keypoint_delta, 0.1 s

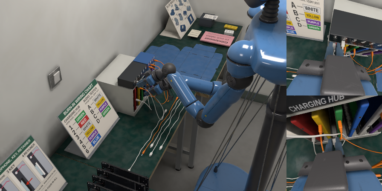R 19 1279 1658, -70 64 32, 42 0 91, 11. L -27 1157 1580, -70 64 31, 41 0 91, 12. Base. Camera 1395, 0 62 79, 100 1 0

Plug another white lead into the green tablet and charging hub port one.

R498500516505500510495499489 L500500500496500490505500511 B500500500
